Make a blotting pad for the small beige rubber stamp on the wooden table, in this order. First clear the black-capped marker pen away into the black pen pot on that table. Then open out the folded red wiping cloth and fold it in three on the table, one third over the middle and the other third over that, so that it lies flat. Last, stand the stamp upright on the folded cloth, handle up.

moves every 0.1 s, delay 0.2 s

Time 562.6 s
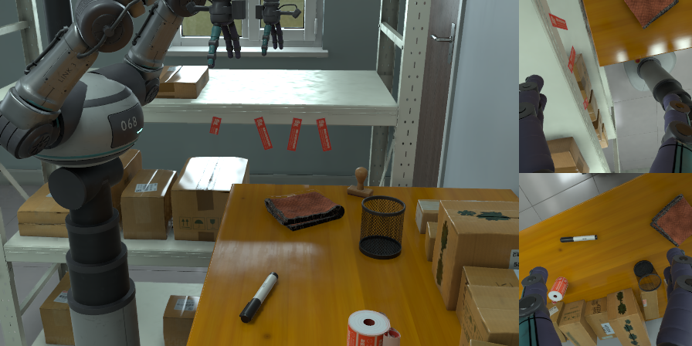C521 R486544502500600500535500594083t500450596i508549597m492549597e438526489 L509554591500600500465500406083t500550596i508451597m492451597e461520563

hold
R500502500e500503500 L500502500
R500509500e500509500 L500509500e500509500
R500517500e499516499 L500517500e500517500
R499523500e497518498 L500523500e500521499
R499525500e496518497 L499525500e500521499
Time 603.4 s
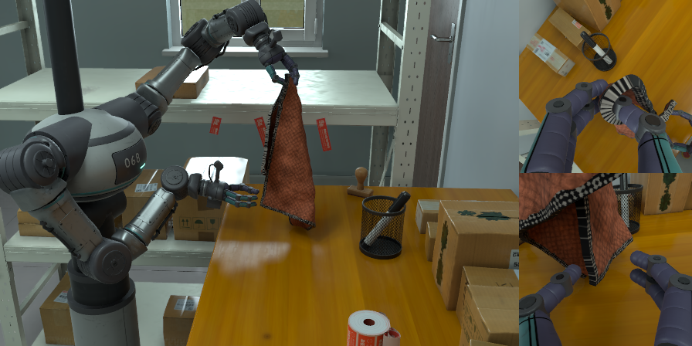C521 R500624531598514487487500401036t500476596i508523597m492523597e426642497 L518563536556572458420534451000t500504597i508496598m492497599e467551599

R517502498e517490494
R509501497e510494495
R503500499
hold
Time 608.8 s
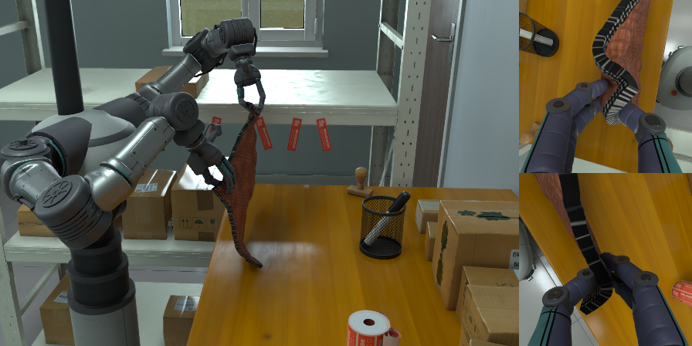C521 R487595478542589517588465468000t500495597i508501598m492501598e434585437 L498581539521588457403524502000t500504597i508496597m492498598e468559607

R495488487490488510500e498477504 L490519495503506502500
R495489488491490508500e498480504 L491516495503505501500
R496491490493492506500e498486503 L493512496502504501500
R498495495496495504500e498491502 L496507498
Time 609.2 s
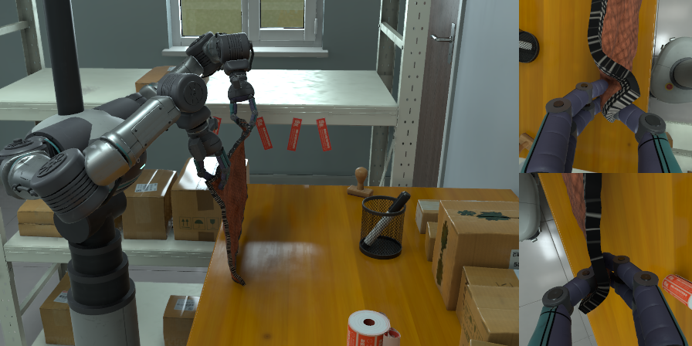C521 R485591473528595511595474486000t500495597i508501598m492500598e433575439 L494589537516590459403522510000t500504597i508496597m492498598e469560606

hold
hold
hold
R500500499
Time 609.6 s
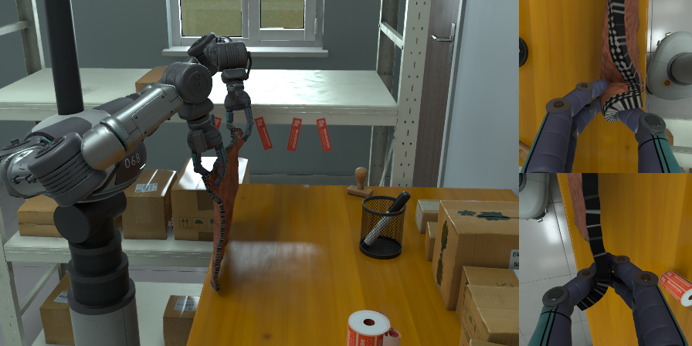C521 R484589471523597507597478493000t500495597i508501598m492500598e433573440 L492591536514590459403521513000t500504597i508496597m492498598e470560606

hold
hold
hold
hold
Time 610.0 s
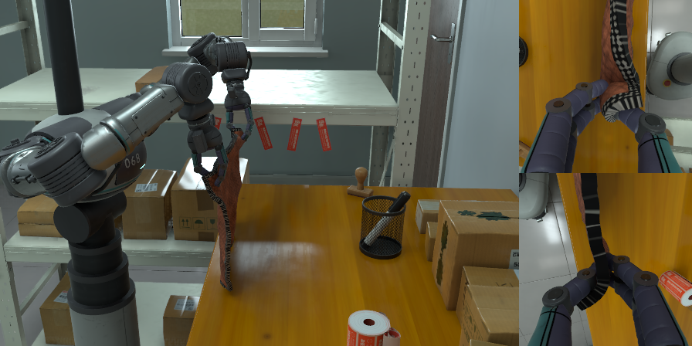C521 R484589471523597507597478493000t500495597i508501598m492500598e433573440 L493591536514590459403521513000t500504597i508496597m492498598e470560606

hold
hold
hold
hold
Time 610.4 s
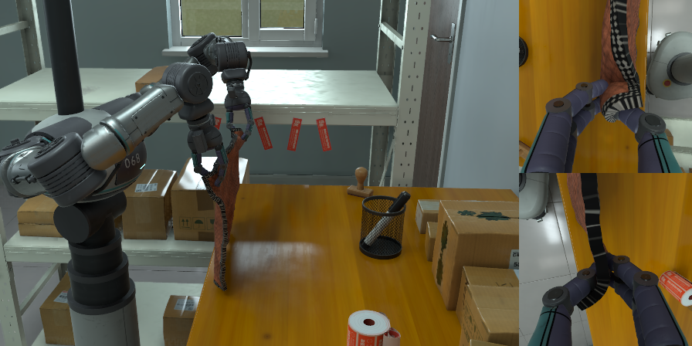C521 R484589471523597507597478493000t500495597i508501598m492500598e433573440 L493591536514590459403521513000t500504597i508496597m492498598e470560606

hold
hold
hold
hold
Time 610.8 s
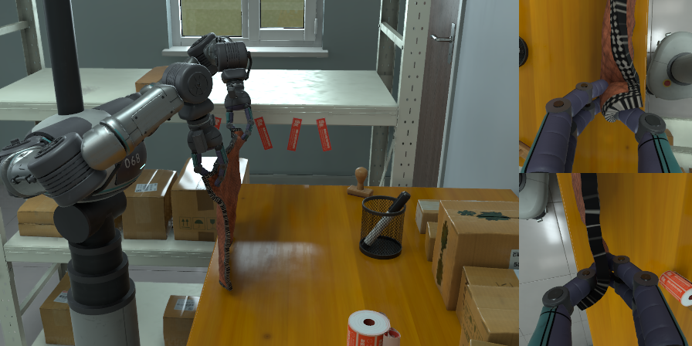C521 R484589471523597507597478493000t500495597i508501598m492500598e433573440 L493591536514590459403521513000t500504597i508496597m492498598e470560606

hold
hold
hold
hold
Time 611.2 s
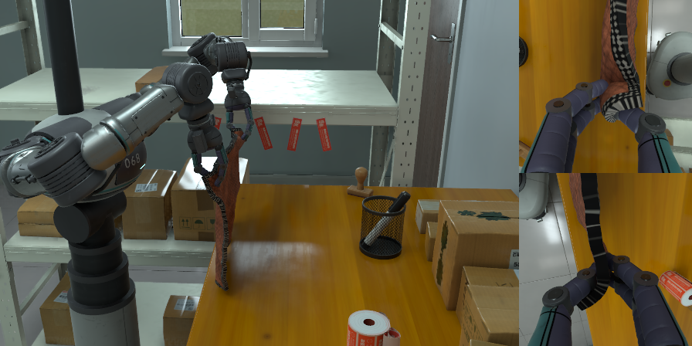C521 R484589471523597507597478493000t500495597i508501598m492500598e433573440 L493591536514590459403521513000t500504597i508496597m492498598e470560606

hold
hold
hold
hold
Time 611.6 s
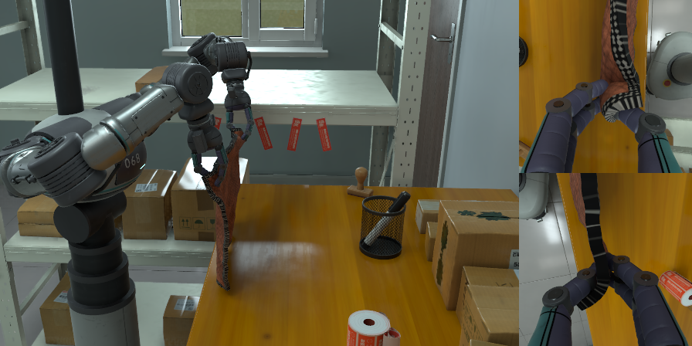C521 R484589471523597507597478493000t500495597i508501598m492500598e433573440 L493591536514590459403521513000t500504597i508496597m492498598e470560606

hold
hold
hold
hold
hold
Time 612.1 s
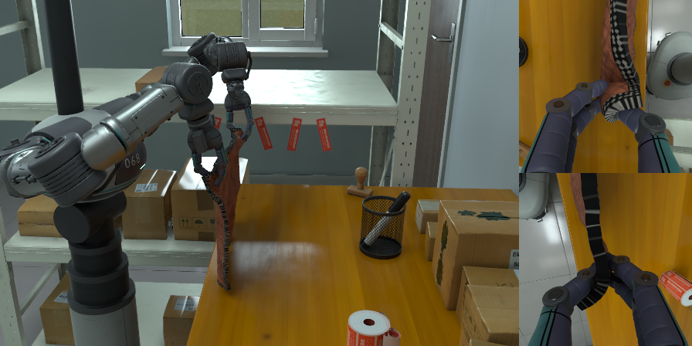C521 R484589471523597507597478493000t500495597i508501598m492500598e433573440 L493591536514590459403521513000t500504597i508496597m492498598e470560606

hold
hold
R506509500498500500500 L506509499506500499500
R512520500497500500500e504502502 L512519497511500497500
R517530498497500500500 L517529496509500498500
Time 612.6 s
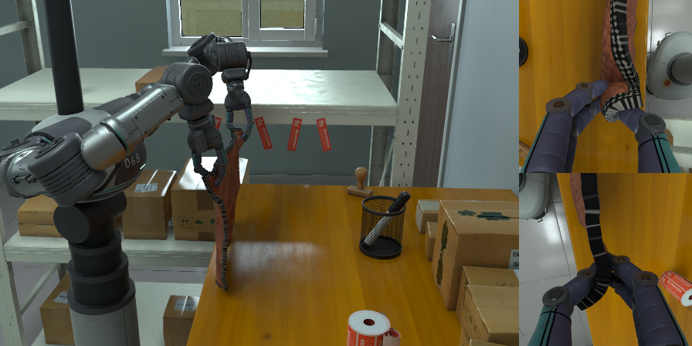C521 R484590471523597507597477493000t500495597i508501598m492500598e434573440 L493592536514591460403521513000t500504597i508496597m492498598e470560605

R519536497 L519536497504500499500
R523538497500500498500 L522537498501499497500
R526536497500500495500 L525534497500499495500
R529533496499501493500 L527532496499499495500e513514491
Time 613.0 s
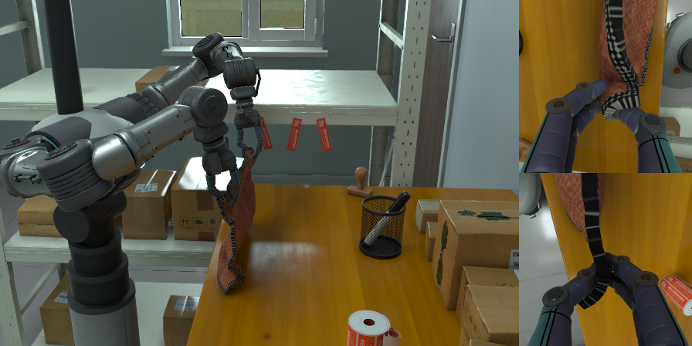C521 R492603470523597504597477494000t500495597i508501598m492500598e437578441 L500605535517594470404522515000t500504597i508496597m492498598e475561599

R531532495499501493500 L529531496499498494500e513516491
R531530495499501493500 L530528497499498495500
R531528496499502492500 L530526496499497496500
R532525496499503491500 L530524496499497497500
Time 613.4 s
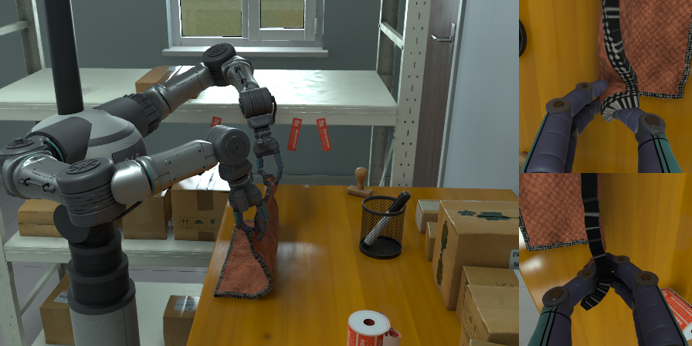C521 R505618469532595503595468493000t500495597i508501598m492500598e442585445 L513619533525592470405530513000t500504597i508496597m492498598e481567595

R532524496499503491500 L531523496500497498500
R532523496499503491500 L531522496500496500500
R530523495499503491500 L530521496500496500500
R526519496499503492500 L526517497500497500500
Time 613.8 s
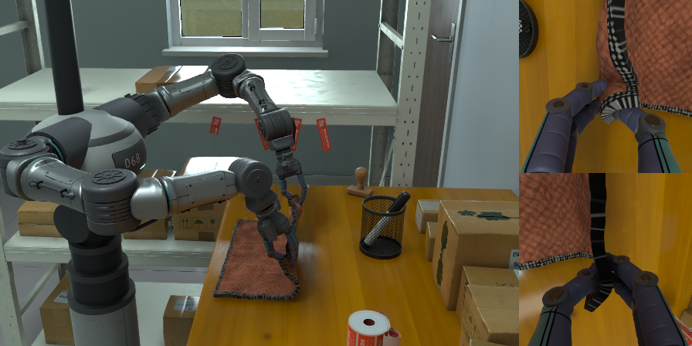C521 R519629467544590500589456490000t500495597i508501598m492500598e448592452 L526630531529591470406533508000t500504597i508496597m492498598e486573587

R520514497499503494500 L520513498500497500500
R511507498 L510507499
hold
R500500500500500499500 L500499500
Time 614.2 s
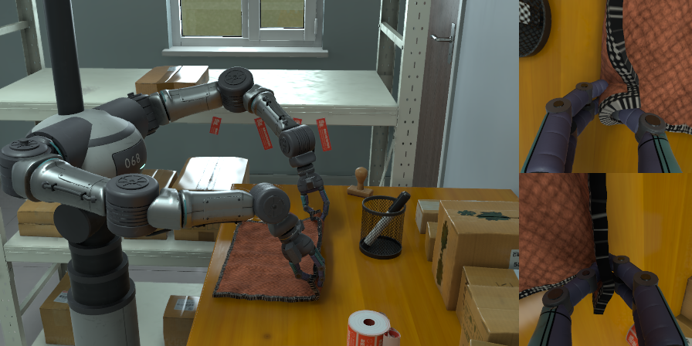C521 R530637465553585497584448487000t500495597i508501598m492500598e452596460 L536637530530591472406533504000t500504597i508496597m492498598e489579581

hold
hold
hold
hold
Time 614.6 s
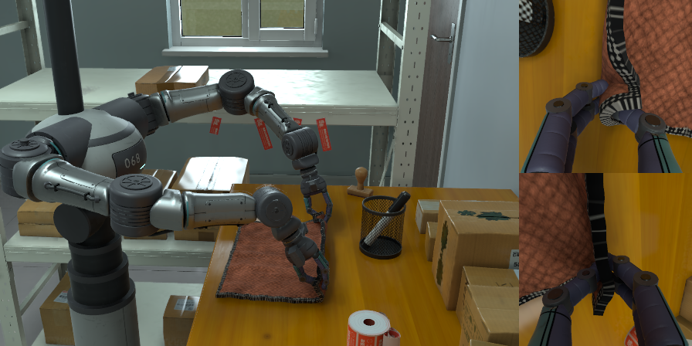C521 R530637465553585497584447487000t500495597i508501598m492500598e452596459 L537637530530591471406533504000t500504597i508496597m492498598e489579581

R492490501501500505500 L493493501
R485483502502500510500 L485487501
R478485503502500514500 L479489503e495490514
R473493504502500515500 L477496503500501501500
R473505504502500512500 L477505503500501503500
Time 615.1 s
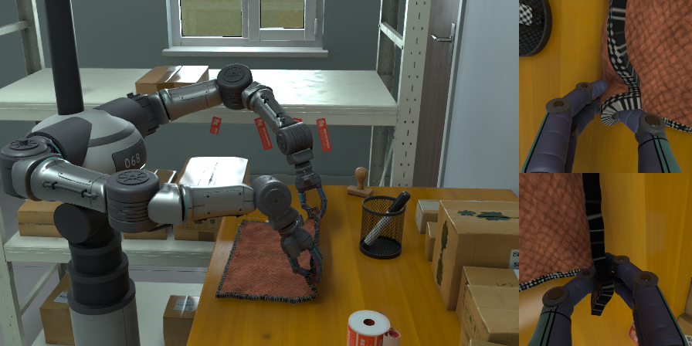C521 R522632466539592499591461486000t500495597i508501598m492500598e451592457 L530633530530591471406533504000t500504597i508496597m492498598e487575585

R476516503502500509500 L479512503501501505500
R480518503501499506500 L483514503501501505500
R484515503501499504500t500514492i500488493 L486513502501501504500m500513493
R490508501t500507495i500495496m500496496 L492507501t500492495i500504497m500506496
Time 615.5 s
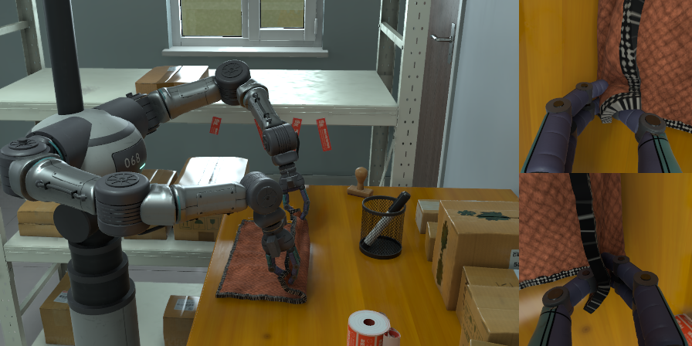C521 R513637468529596501595472485000t500495597i508501598m492500598e448593452 L522637531525593472404527506000t500504597i508496597m492498598e486575588

R496503500500500501500t500494498i500510499m500510499 L497502501t500507498i500492499m500492498
Rt500485499i500519499m500520499 Lt500517499i500483500m500482499
Rt500482500i500521499m500521499 Lt500519500i500482500m500480499
Rm500516500 Lt500515500i500486500
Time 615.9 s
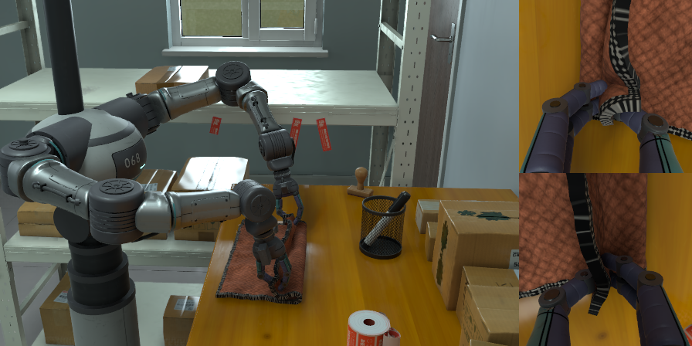C521 R511639468526596501595474486006t500490595i508507597m492507597e447594450 L520639532523593472404526506006t500509596i508491596m492492597e486575588

Rt500494500i500508500m500507500 Lt500506500i500494500m500493500
Ri500502500 Li500498500m500498500
hold
hold
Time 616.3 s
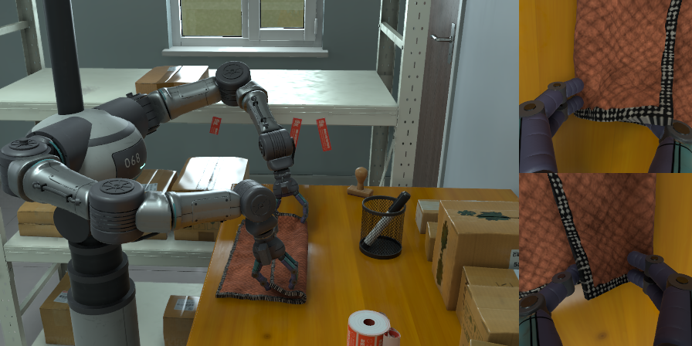C521 R511639468527596501595474486033t500477596i508521597m492521597e447594450 L520639532523593472404526506032t500522596i508479597m492478597e486575588

R491497501 L491498501
R482495503t500501500i500499500m500499500 L482496502500500501500t500499500
R478494504500500502500t500504500i500497500m500497500e490500487 L477494502502501502500i500501500m500501500
R477494506500500505500t500501500i500499500m500499500 L476493500505501504500
R478494508500500509500t500504500i500497500m500497500 L476494498509501507500e499493493
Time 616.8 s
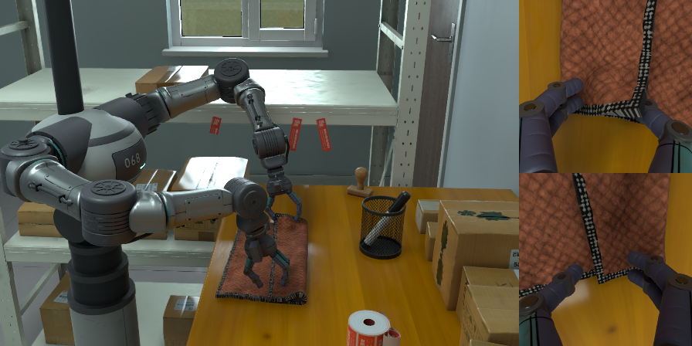C521 R505637469525597501596475486031t500478596i508521597m492521597e443594446 L514638532521594473403524507032t500522596i508479597m492478597e485572590

R479494509499500511500t500499500i500501500m500501500 L475494496512501510500m500501500
R480494511499500512500 L476494495513502511500
R481494510500500512500i500501500m500501500 L478494495512502510500
R483495509500499511500 L481495496510501509500
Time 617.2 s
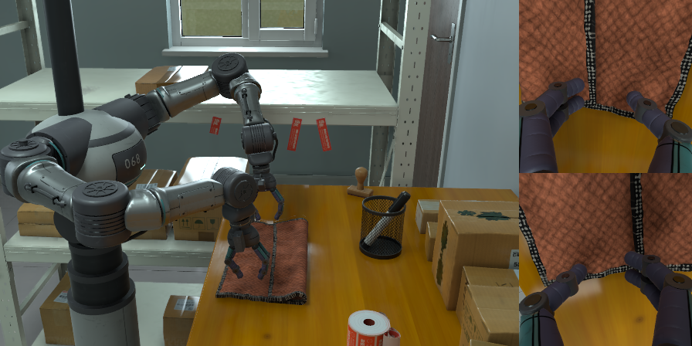C521 R495635473511599500598489486029t500480596i508520597m492520597e443592445 L503635531509599488401510512031t500521596i508479597m492479597e485569584

R487496507499499508500 L485496496508501507500
R493498504499500505500 L492498498505501504500
L497499499
hold
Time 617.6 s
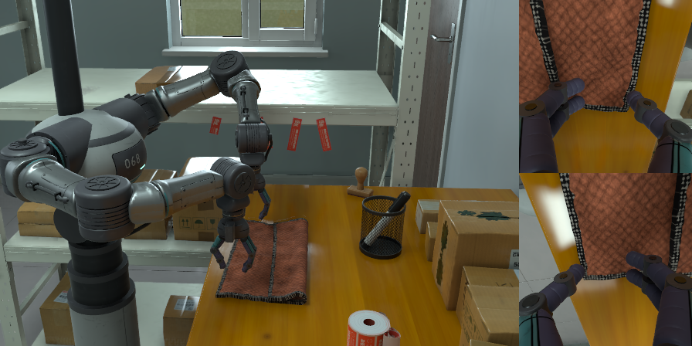C521 R490634476499600499599501486030t500479596i508520597m492520597e443591446 L497634530498600500401498514031t500521596i508479597m492480597e485567579

hold
R497508501t500501500i500499500m500499500 L496508503t500499500
R494515502t500504499i500497499m500497499 L492516505500499500500t500495499i500504499m500504499
R494516502501499500500t500501500i500499500m500499500 L492517505t500499500i500501500m500501500
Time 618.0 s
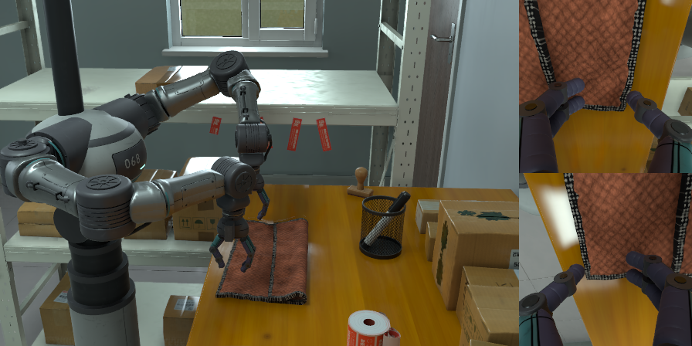C521 R489635476498600499599502486030t500479596i508520597m492520597e443591446 L496635530498600500401498514030t500521596i508479597m492480597e485567579

R495514501 L493514504i500501500
R497513501 L496513502e503507500
R498513500 L498512500e504509499
R500508500 L500508500
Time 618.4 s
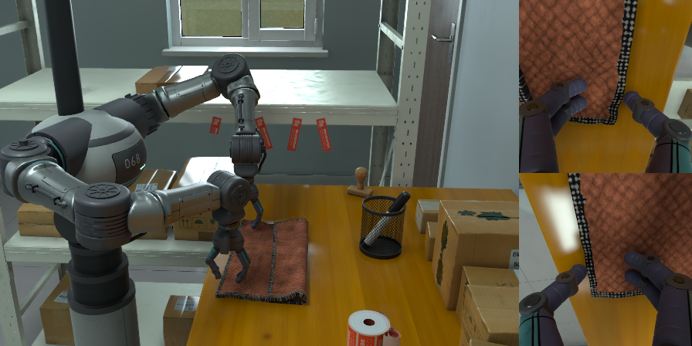C521 R487641477498600500599502487028t500480596i508519596m492519597e442594445 L493642532498600500401498513028t500520596i508481597m492481597e486570579

R500503500
hold
Rt500501500i500499500m500499500 Lt500498500i500501500m500502500
Rt500505500i500496500m500495500 Lt500495500i500504500m500505500
hold
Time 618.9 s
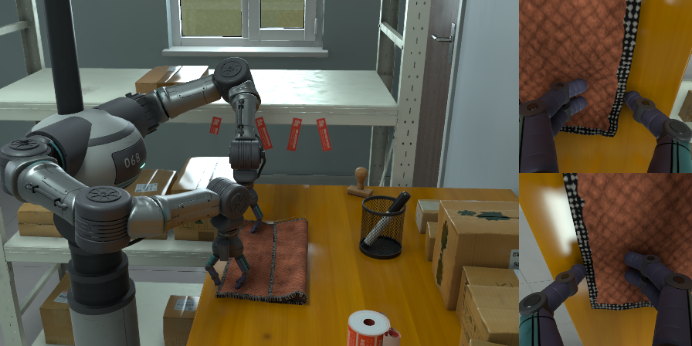C521 R487643477498600500599502487028t500480596i508519596m492519596e442595445 L493643532498600500401498513027t500520596i508481596m492481597e487571578

Rt500505500i500496500 Lt500495500i500504500
Rt500505500i500496500m500496500 Lt500495500i500504500m500505500
Rt500505500i500496500m500496500 Lt500495500i500504500
Rt500505500m500496500 Lt500495500i500504501m500504501
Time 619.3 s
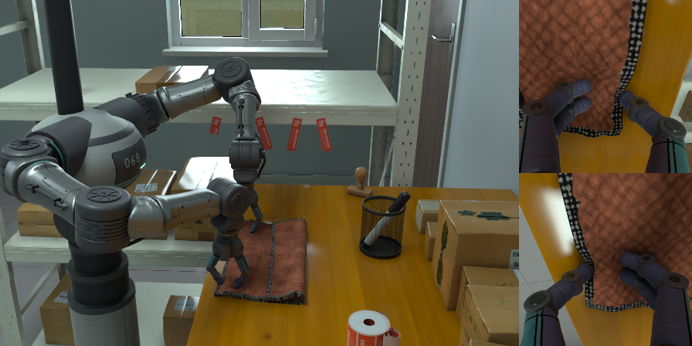C521 R487644477498600500599502487018t500486596i508515596m492515596e442595445 L493643532498600500401498513017t500514596i508485596m492485596e487571578

Rt500505500i500496500m500496500 Lt500495500i500504501m500504501
Rt500505500m500496500 Lt500495500i500504500m500505500
Rt500505500i500496500m500496500 Lt500495500i500505500m500506500
Rt500505500m500496500 Lt500494500i500505500m500506500
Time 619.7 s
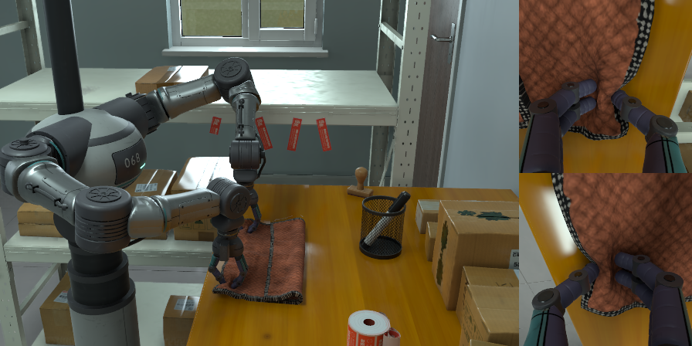C521 R487644477498600500599502487008t500491596i508511596m492511596e442595445 L493643532498600500401498513008t500509596i508489597m492489597e487571578

Rt500505500i500496501m500496501 Lt500494500i500505500m500506500
Rt500505500m500496501 Lt500494500i500505500m500506500
Rt500506499i500496500m500495500 Lt500493499i500506500m500507499
Rt500507499i500494499m500493499 Lt500497498i500507499m500508499
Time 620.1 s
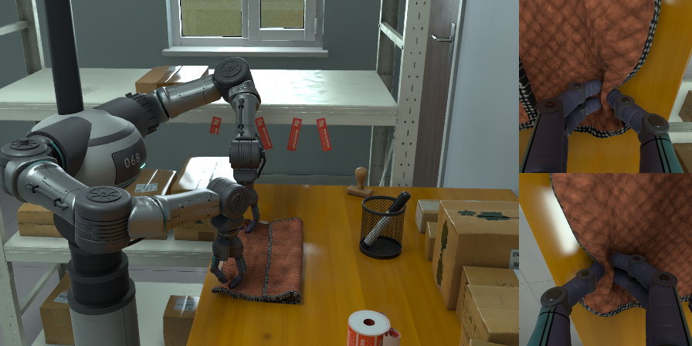C521 R487643477498600500599502487003t500495597i508509597m492509597e442595445 L493643532498600500401498513002t500506598i508492597m492493598e487571578

Rt500505499i500493499m500493499 Li500508499m500503499
Rt500502498m500497499 Li500509499
Ri500493499 L499502501
Rt500503498i500492499 Lt500492496i500505497m500507497
Ri500492499 Lt500487494i500508495m500510496
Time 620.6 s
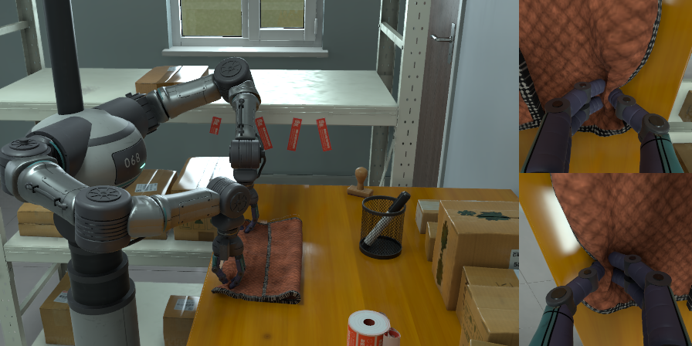C521 R487643477498600500599502487002t500494598i508507598m492507598e442595445 L493643532498600500401498513001t500507598i508496598m492494598e487571579

Rt500508496i500495497m500495498 Lt500483491i500512493m500513494
Rt500513493i500491495m500491496 Lt500483491i500512494m500513494
Rt500517491i500488494m500488495
Ri500488494
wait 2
